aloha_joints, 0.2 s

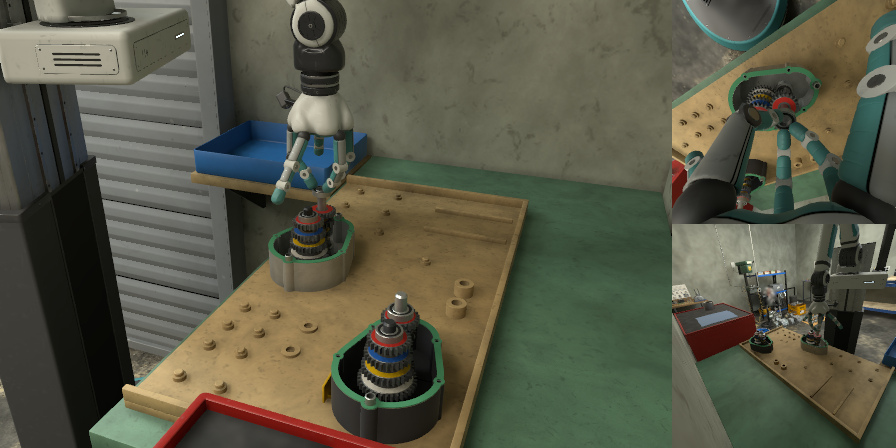R joints 11 32 129 1 18 -1, 444 -73 158, 0 0 -100, 98 -19 0, 14, tips 0 -15 147, 112 -36 129, 9 12 146, -9 12 146, -113 -36 129. Torso joints 837. Base. Camera 527 -1002 527, -6 90 -43, 100 6 0
[0.192, 0.567, 2.248, 0.014, 0.321, -0.018, 0.09, 0.000, -0.015, 0.147, 0.112, -0.036, 0.129, 0.009, 0.012, 0.146, -0.009, 0.012, 0.146, -0.113, -0.036, 0.129, 0.837, 0.000, 0.000, 0.000]

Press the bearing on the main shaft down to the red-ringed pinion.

[0.190, 0.592, 2.240, 0.014, 0.306, -0.017, 0.09, 0.000, -0.015, 0.147, 0.113, -0.037, 0.130, 0.009, 0.012, 0.147, -0.009, 0.012, 0.147, -0.113, -0.037, 0.128, 0.837, 0.000, 0.000, 0.000]
